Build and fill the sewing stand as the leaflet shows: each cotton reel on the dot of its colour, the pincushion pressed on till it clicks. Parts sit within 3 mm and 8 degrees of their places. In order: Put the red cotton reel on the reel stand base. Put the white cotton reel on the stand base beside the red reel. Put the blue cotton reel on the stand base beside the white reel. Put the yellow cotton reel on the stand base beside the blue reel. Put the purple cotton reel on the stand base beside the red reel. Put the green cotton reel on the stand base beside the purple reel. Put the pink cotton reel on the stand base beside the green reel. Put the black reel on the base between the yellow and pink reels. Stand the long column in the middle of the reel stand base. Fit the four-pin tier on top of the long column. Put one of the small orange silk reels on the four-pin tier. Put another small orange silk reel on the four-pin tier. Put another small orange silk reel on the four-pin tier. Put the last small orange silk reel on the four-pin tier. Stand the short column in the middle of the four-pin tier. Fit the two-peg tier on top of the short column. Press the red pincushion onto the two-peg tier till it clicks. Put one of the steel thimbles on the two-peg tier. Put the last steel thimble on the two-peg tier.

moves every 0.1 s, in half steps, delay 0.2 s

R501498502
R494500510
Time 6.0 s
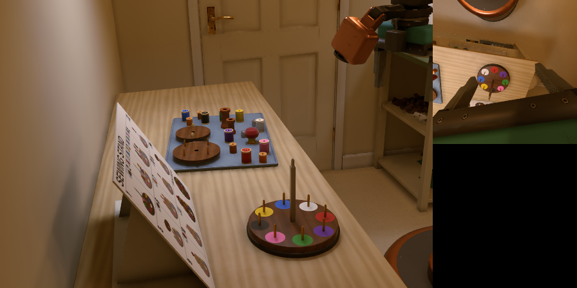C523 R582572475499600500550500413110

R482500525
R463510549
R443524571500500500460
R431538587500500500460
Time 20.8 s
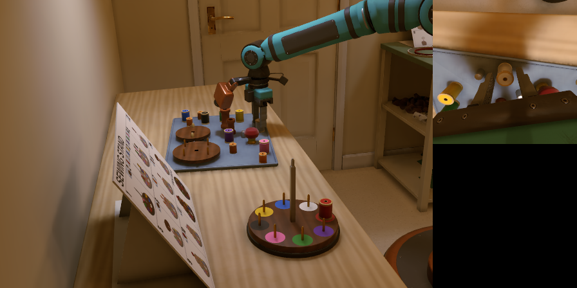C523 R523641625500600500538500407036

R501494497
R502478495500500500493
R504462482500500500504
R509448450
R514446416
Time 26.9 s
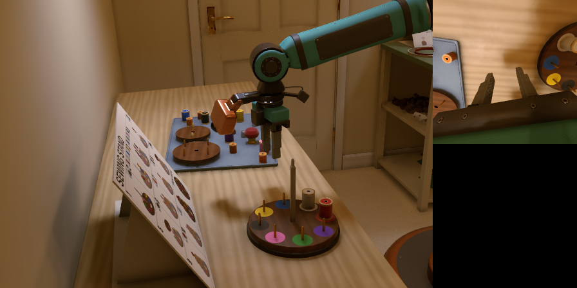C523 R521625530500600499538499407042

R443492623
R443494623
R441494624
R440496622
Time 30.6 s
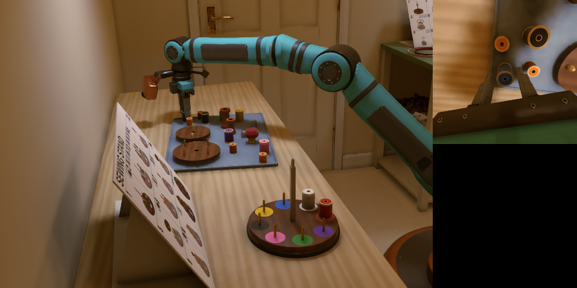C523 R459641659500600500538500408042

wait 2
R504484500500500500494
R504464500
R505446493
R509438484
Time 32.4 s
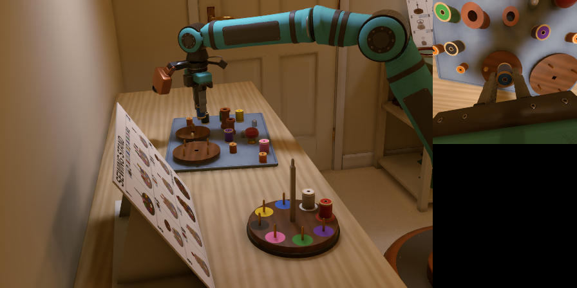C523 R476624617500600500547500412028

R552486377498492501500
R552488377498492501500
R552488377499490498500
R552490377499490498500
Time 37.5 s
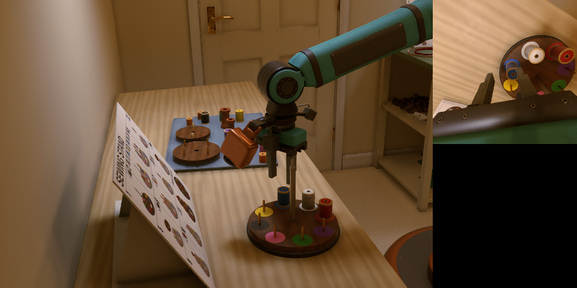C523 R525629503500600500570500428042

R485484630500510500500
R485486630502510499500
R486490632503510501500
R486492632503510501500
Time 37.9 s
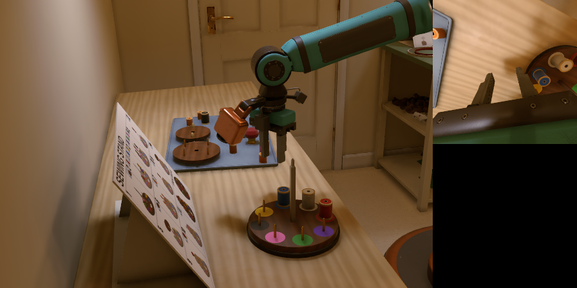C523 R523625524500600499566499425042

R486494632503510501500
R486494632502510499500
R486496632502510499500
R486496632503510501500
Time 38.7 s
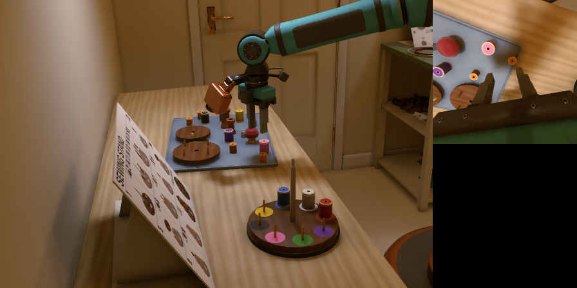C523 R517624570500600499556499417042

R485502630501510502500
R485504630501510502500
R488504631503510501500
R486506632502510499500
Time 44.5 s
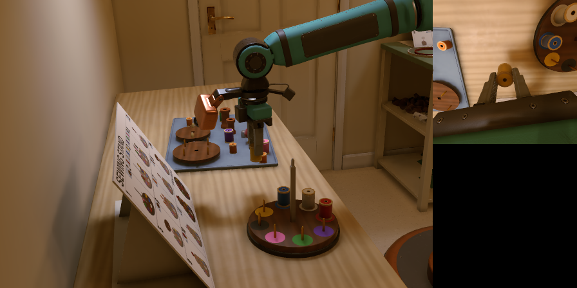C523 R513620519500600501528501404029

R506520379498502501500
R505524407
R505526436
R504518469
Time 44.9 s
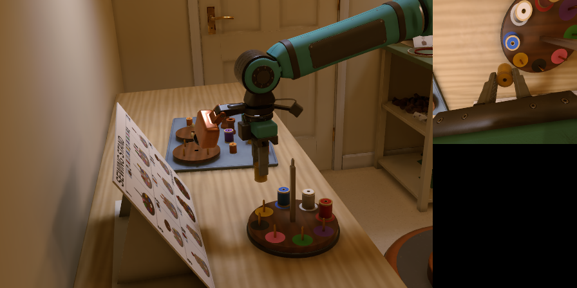C523 R514623497500600500526500403029

R502508487
hold
hold
R501500502
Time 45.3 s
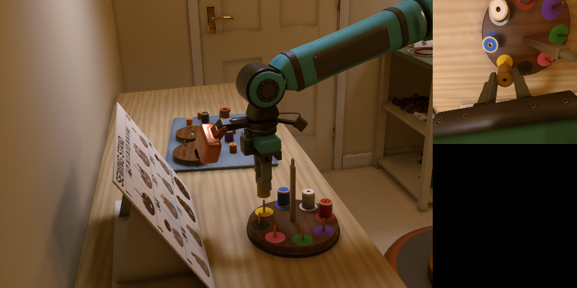C523 R514627489500600500526500403029

R501508502
R501516502
R502524499
R502528499
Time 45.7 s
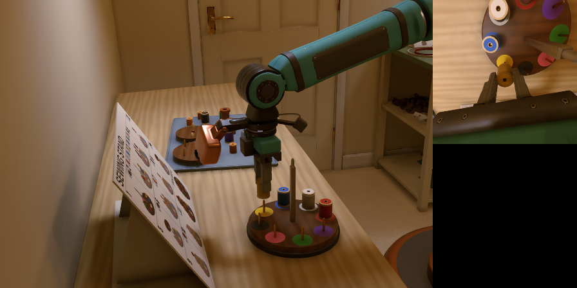C523 R514628489500600500526500403029

R502534499
R503538501
R503534501
R503526501
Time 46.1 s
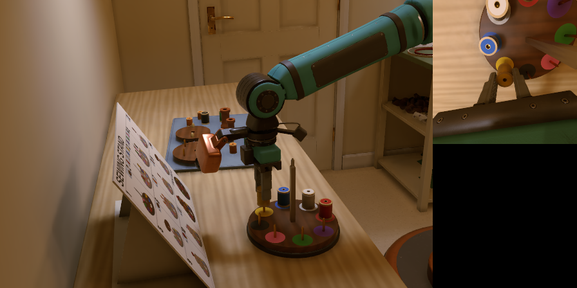C523 R514633489500600500526500403029

hold
hold
hold
R502498499502500499513
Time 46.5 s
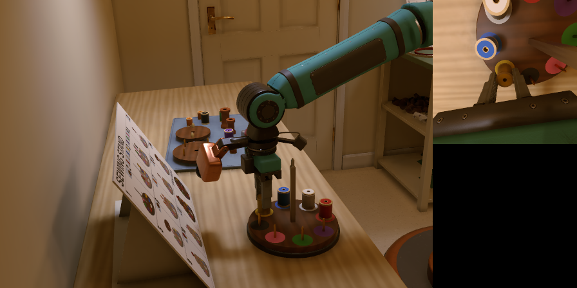C523 R514638489500600500526500403029

hold
hold
hold
R503492501
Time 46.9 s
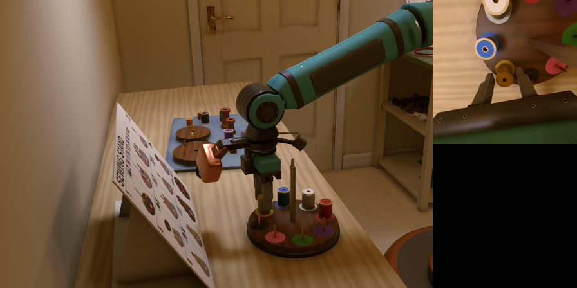C523 R514638489501600501526500403042

R503476501
R501456506
R496446527
R493448556
R487460591
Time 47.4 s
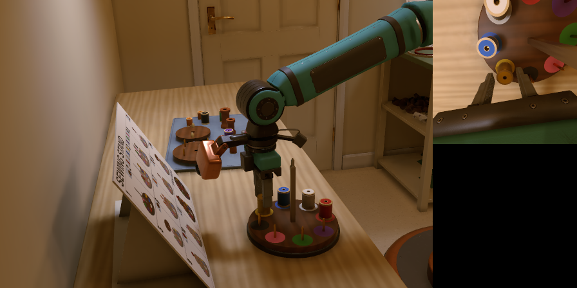C523 R514635489501600500526500403042

R484468615
R481478630
R482486636
R482490636501500502500
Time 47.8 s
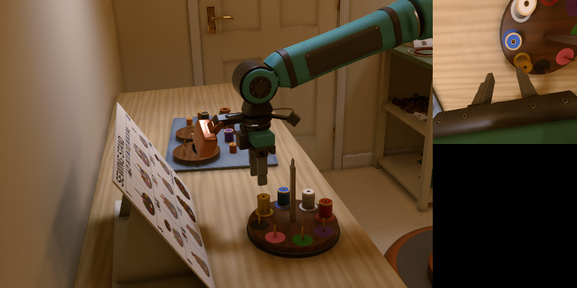C523 R512627502501600500526500403042

R482494636
R482496636
R482498636
R482500636
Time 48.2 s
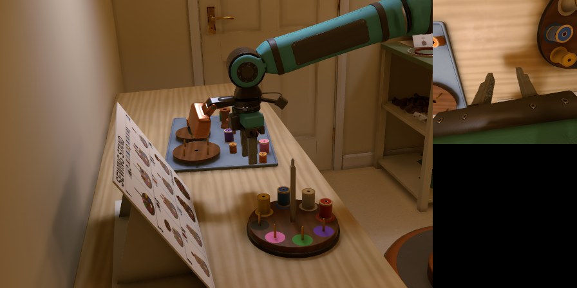C523 R508625526500600500526500403042

R481500635
R481502635
R482504636
R482506636
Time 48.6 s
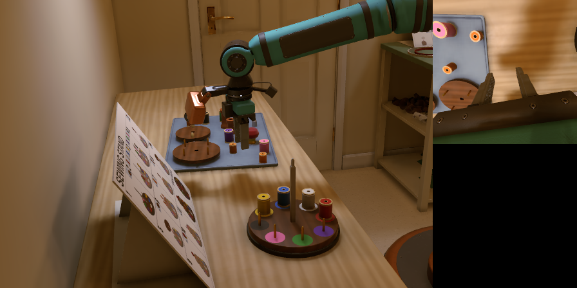C523 R504626550500600500526500403042

R482508636
R481508635
R483512634
R482514632
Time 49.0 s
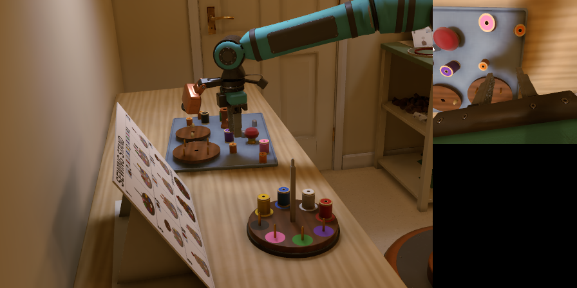C523 R501627573500600500526500403042

R484518624
R487520600
R492520570
R496512536
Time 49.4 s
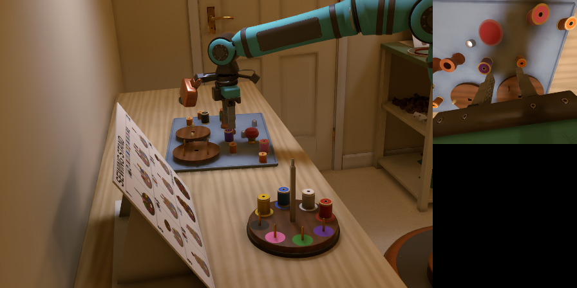C523 R497630596500600500526500403042

hold
hold
hold
hold
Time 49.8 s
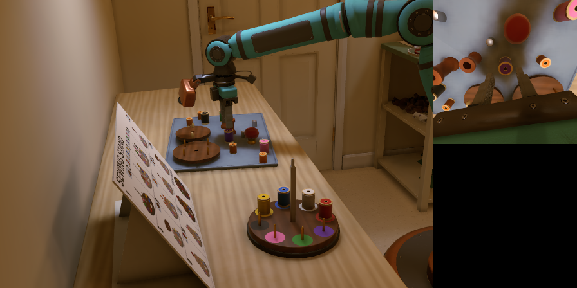C523 R496633606500600500526500403042

R503500501
R506510499498502501500
R508522498
R507534496
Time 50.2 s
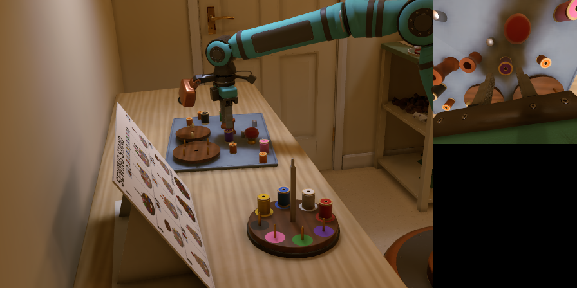C523 R496633606500600501526501403042

R505538497
R504532498
R504522498
R502510499
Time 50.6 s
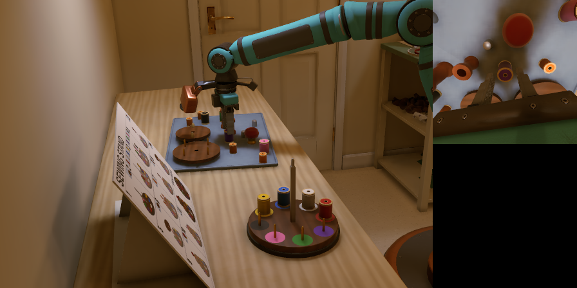C523 R497639605500600500525500403042

R502504499500500500482
hold
hold
hold
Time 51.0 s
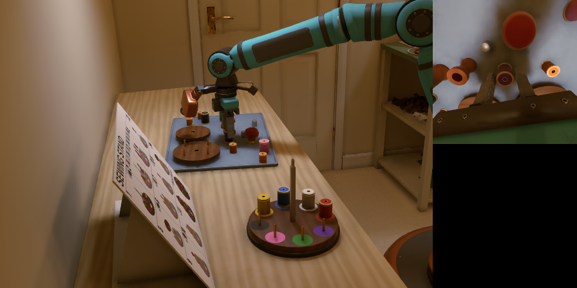C523 R497642605500600500525500403029

R502494499
R504478495500500500493
R508462485500500500504
R518448452
R528448417
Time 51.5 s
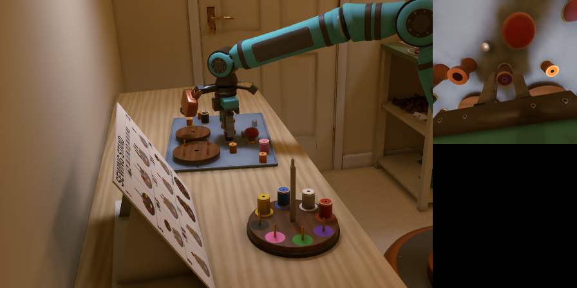C523 R497640605500600500525500403028

R538452389
R544460377
R546468374
R545472372
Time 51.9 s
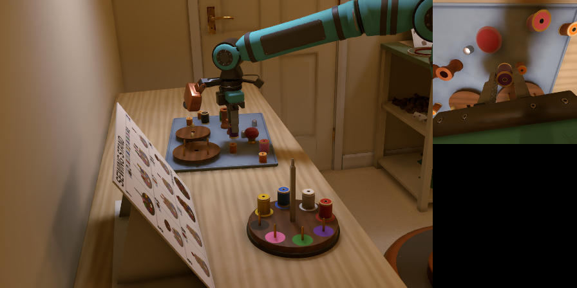C523 R501632591500600500525500403028

R544474370
R546476369
R546478369
R546480369
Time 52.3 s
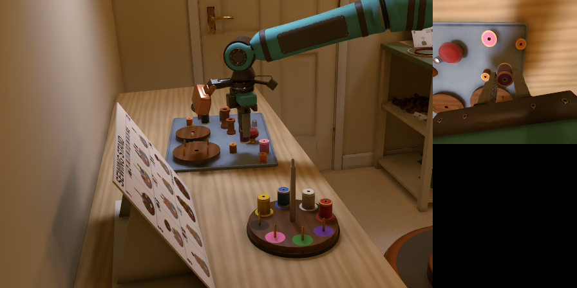C523 R509628568500600500525500403028

R545482367
R545484367
R548484368
R546486369
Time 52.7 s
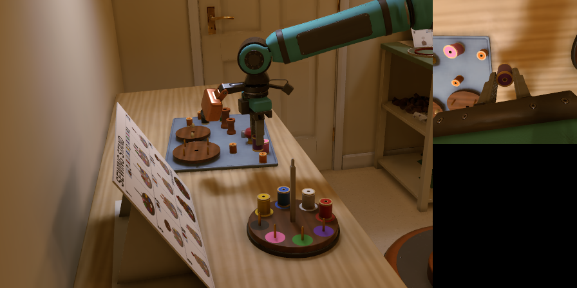C523 R517625546500600500525500403028

R548486368
R545488367
R547490366500500500500
R545492367
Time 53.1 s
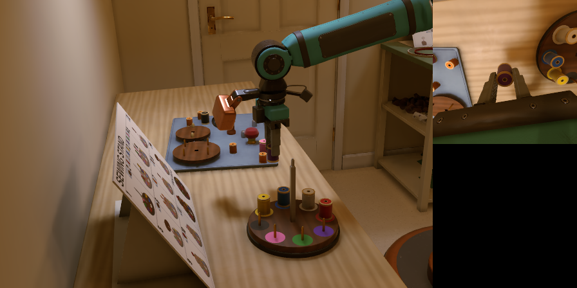C523 R524623523500600500525500403028

R545494367
R545496367
R545498367
R545502367
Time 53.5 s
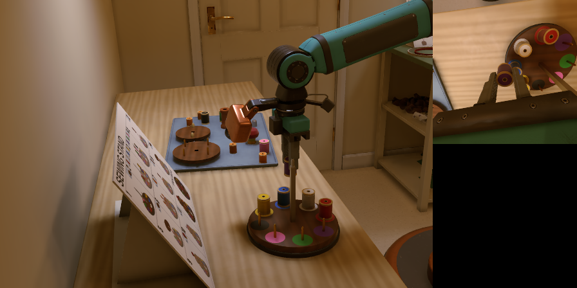C523 R532622500500600501525501403028

R544508370
R542516378
R533522405
R524526435
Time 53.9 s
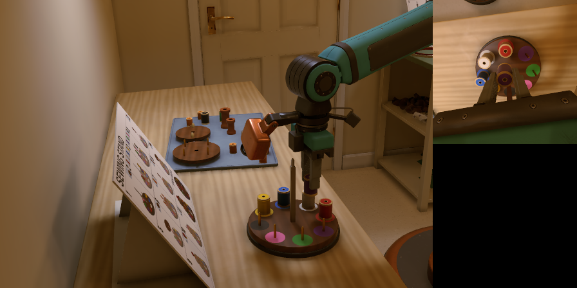C523 R540623477499600501525501403028

R512518467
hold
R501500497
hold
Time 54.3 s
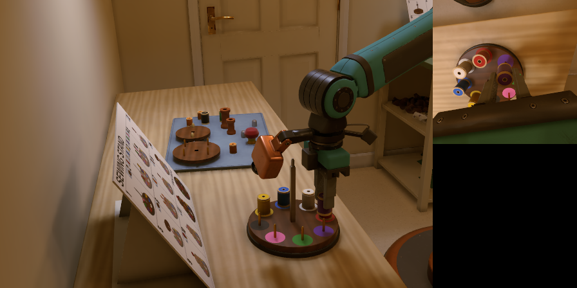C523 R544627466500600500525500403028

hold
R501500502
R501508502
R500518500
R500524500
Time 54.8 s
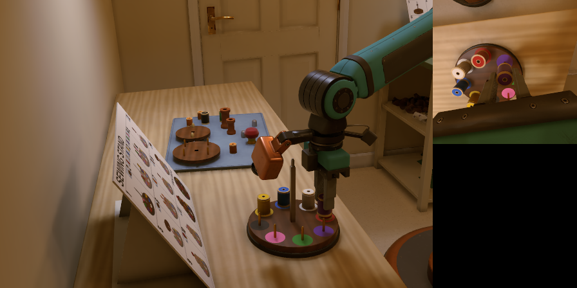C523 R544627466500600500525500403028

R502528499
R503534501
R503538501
R501534502
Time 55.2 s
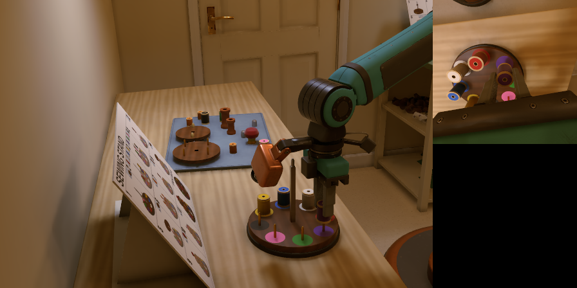C523 R543631466500600500525500403028

R501524502
R503514501
R503504501
hold
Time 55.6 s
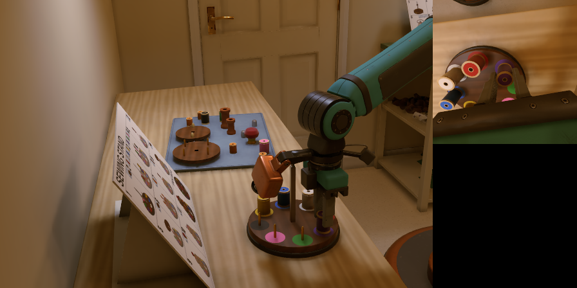C523 R543637466500600500525500403028

hold
R501500502500500500514
hold
hold
R502496499
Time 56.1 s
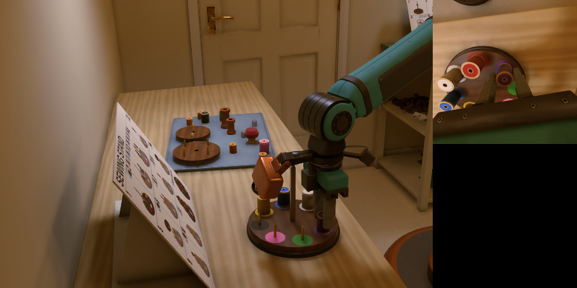C523 R543638466500600500525500403042

R502492499
R502472499
R501448506
R496424527
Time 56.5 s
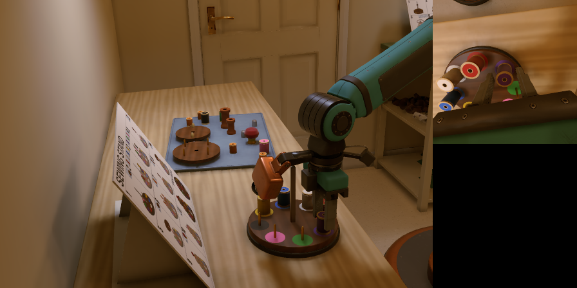C523 R543638466500600500525500403042

R487414552500504500500
R480418581499508498500
R475430602499510498500
R471444615500512500500
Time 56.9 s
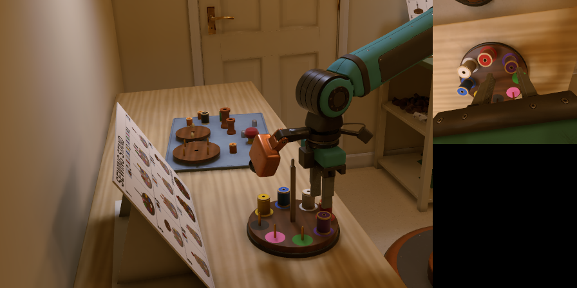C523 R542625471500600500524500403042

R469452621501514502500
R468460623503516501500
R469466625502516499500
R468470628502516499500
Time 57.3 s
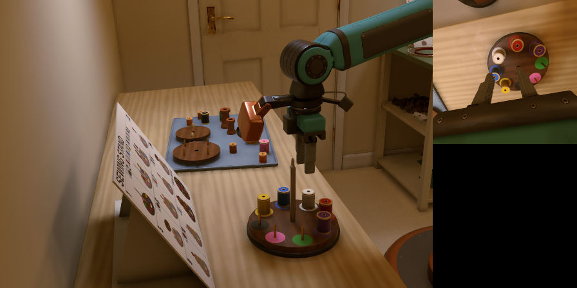C523 R537615491500600499516499401042

R468474628503516501500
R468476628503516501500
R468480628503516501500
R466482629502514499500
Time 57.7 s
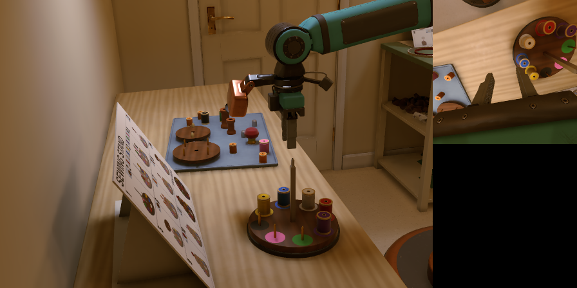C523 R531610513500600499507499400042

R466486629503514501500
R466486629503514501500
R468488628501516502500
R469490630500516500500
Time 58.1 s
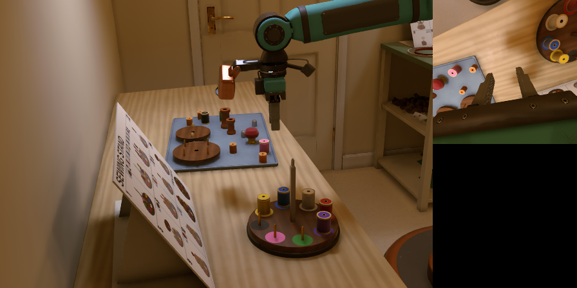C523 R525607535500600499498499400042

R469492630502516499500
R467494631503516501500
R466498629503516501500
R466498629503516501500
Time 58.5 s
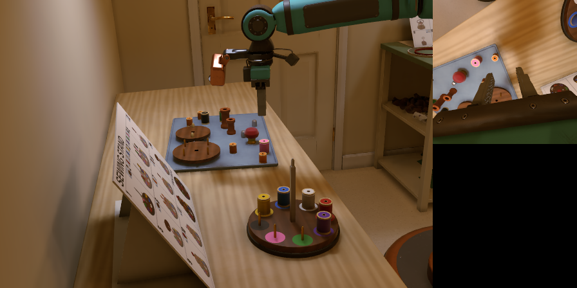C523 R519606557500600499488499401042

R468502628502516499500
R466502629503514501500
R467506631503514501500
R469508630503516501500
